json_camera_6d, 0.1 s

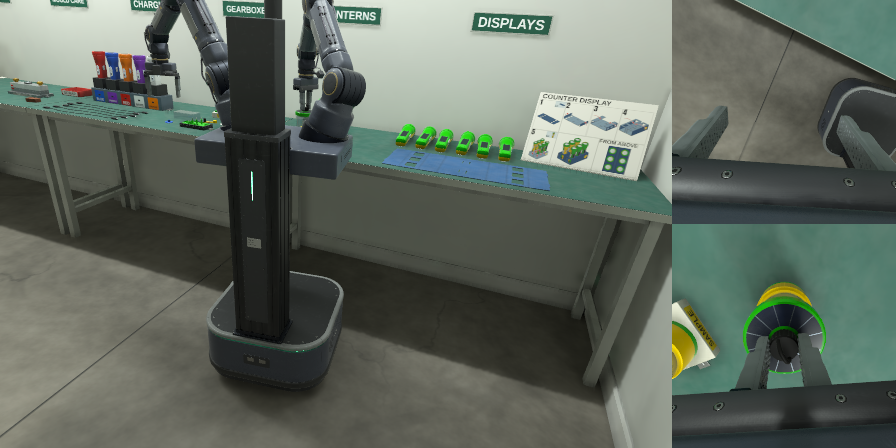R -132 -507 1839, -5 90 43, -63 30 -71, 27. L -709 -537 1750, -5 90 43, 100 7 -2, 108. Base. Camera 1266, 5 -90 -43
{"right": {"position": [-0.132, -0.507, 1.839], "rotation": [0.774, 0.309, -0.553, -0.631, 0.304, -0.714], "gripper": 0.027}, "left": {"position": [-0.709, -0.537, 1.750], "rotation": [0.048, -0.427, 0.903, 0.997, 0.069, -0.020], "gripper": 0.108}, "base": [0.000, 0.000, 0.000]}

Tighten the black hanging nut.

{"right": {"position": [-0.132, -0.501, 1.841], "rotation": [0.756, 0.316, -0.573, -0.652, 0.294, -0.699], "gripper": 0.000}, "left": {"position": [-0.709, -0.537, 1.751], "rotation": [0.048, -0.427, 0.903, 0.997, 0.069, -0.020], "gripper": 0.108}, "base": [0.000, 0.000, 0.000]}
